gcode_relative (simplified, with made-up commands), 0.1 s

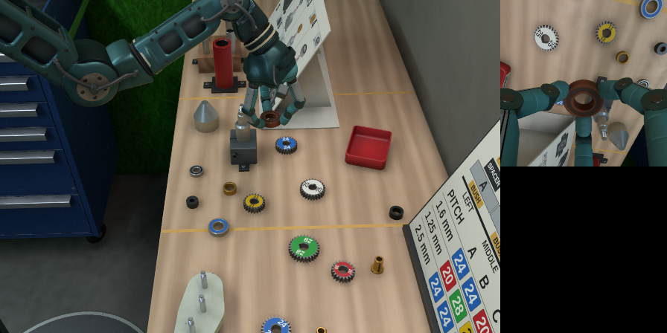R 579 -84 194, 1 0 -100, -71 71 -1, 34, tips 0 -26 152, 22 13 151, -21 12 152. Base. Camera 176 -832 858, 31 66 -68, 89 -45 -3

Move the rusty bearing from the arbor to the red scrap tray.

G91 G1 X0.0 Y0.0 Z0.0 A0.0 B0.0 C0.0 S19.4
M100 (base) 24.0 0.0 0.0
